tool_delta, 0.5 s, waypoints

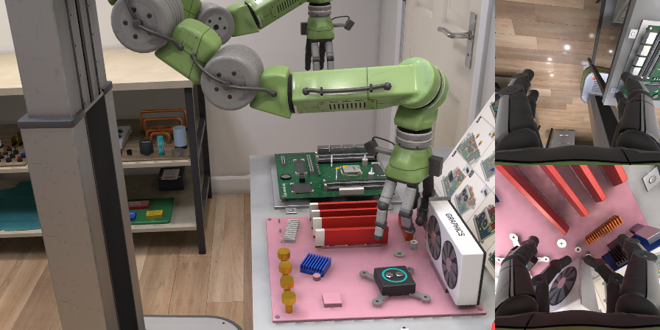R 264 534 928, -1 100 1, 64 0 77, 119, tips 18 -67 148, 18 68 147, -18 18 146, -18 -18 146. L 173 420 1534, 0 100 0, 6 0 -100, 126, tips 18 74 147, 18 -74 147, -18 -74 147, -18 74 147. Base. Camera 588, -2 41 91, 100 4 0

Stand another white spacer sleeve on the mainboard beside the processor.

R500501510501500500507t500490497i500505499m500500500r500500501 B500500500
